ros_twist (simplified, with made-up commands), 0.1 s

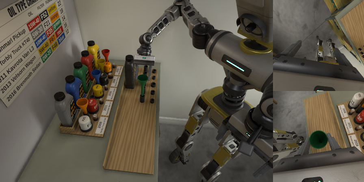R 285 -349 192, 39 51 -76, 80 -61 0, 56. L 333 216 354, 0 0 -100, 0 -100 0, 110. Base. Camera 690 278 812, -36 -62 -69, -86 50 0

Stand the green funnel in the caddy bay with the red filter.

right_twist: {linear: {x: 0.084, y: -0.044, z: 0.120}, angular: {x: 0.06, y: -0.01, z: -0.51}}
right_gripper: {position: 0.052}
left_twist: {linear: {x: 0.000, y: 0.000, z: 0.000}, angular: {x: 0.00, y: 0.00, z: 0.00}}
left_gripper: {position: 0.110}
cmd_vel: {linear: {x: 0.000, y: 0.000}, angular: {z: 0.00}}
